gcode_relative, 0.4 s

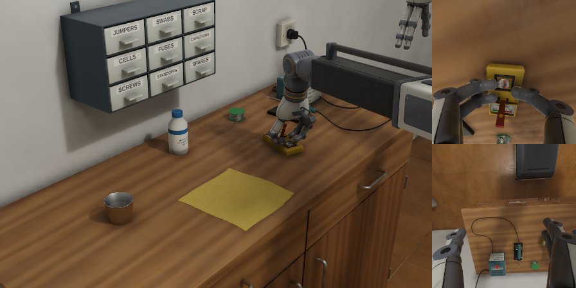R 507 -418 297, 0 0 -100, 0 100 0, 126, tips 0 -75 146, 12 74 147, -12 74 147. L 707 -144 25, 16 -13 -98, 33 94 -7, 20, tips 0 19 130, 12 -18 131, -12 -17 131. Camera -18 998 685, 59 -68 -45, -76 -65 0

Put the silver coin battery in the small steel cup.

T2 G91 G1 X0.3 Y0.7 Z-4.5 A0.0 B0.0 C0.0 S18.1
T2 M100 (thumb) 0.0 -2.5 0.3
T2 M100 (index) 0.0 2.5 -0.2
T2 M100 (middle) 0.0 2.6 0.0
